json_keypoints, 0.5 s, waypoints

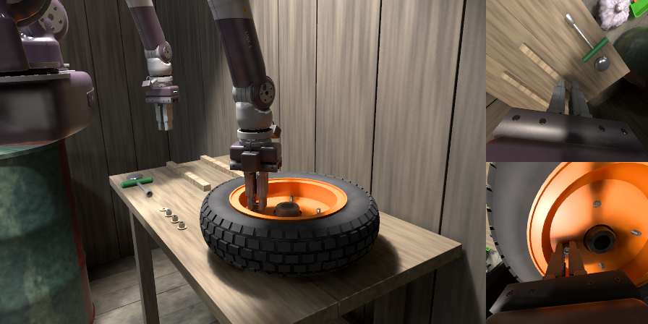R 435 -66 96, 0 0 -100, 76 -65 0, 12. L 359 452 188, 0 0 -100, -67 74 0, 13. Base. Camera 142 -721 380, 36 89 -27, 92 -39 -4
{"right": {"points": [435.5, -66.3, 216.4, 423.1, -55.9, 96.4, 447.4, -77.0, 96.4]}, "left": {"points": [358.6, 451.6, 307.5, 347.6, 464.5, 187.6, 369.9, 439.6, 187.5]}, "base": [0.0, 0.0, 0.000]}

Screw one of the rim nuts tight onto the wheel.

{"right": {"points": [435.4, -64.5, 216.6, 413.7, -53.1, 96.7, 455.2, -75.7, 96.4]}, "left": {"points": [358.6, 452.0, 307.4, 347.6, 464.8, 187.4, 369.9, 439.9, 187.4]}, "base": [0.1, 0.1, 0.000]}
